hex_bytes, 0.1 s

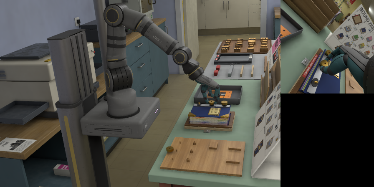R 231 517 1261, -1 100 1, 90 1 -43, 10, tips 12 24 104, 13 55 105, 5 38 52. Base. Camera 588, -3 34 94, 99 10 0

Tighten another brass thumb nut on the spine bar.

7FC8047FD7FE7F9977FFF800800800800800800800800800800800800
